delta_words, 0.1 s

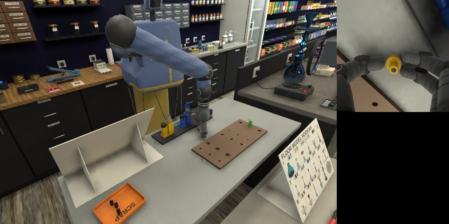R 163 635 893, 0 100 0, 2 0 100, 26, tips 0 -25 158, 15 24 160, -15 24 160. Base. Camera 640, -3 48 88, 100 5 0

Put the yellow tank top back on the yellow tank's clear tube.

R right 0 close 11t500505500i500493500m500492500 B500500500
